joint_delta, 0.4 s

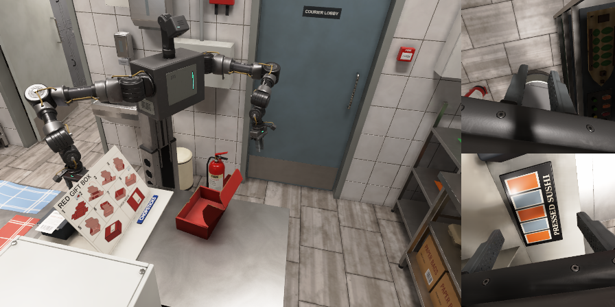R joints 90 133 -119 121 -65 -15 -36, 39 -597 990, 0 0 -100, -93 -36 0, 105. L joints 88 28 -105 106 -71 -17 -12, 526 179 1032, 21 -3 -98, 2 -100 4, 30. Torso joints 908. Base. Camera 1174 -1037 1930, -47 68 -57, 81 59 4

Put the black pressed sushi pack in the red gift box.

R550492430464524472472496 L500499500499500500500500
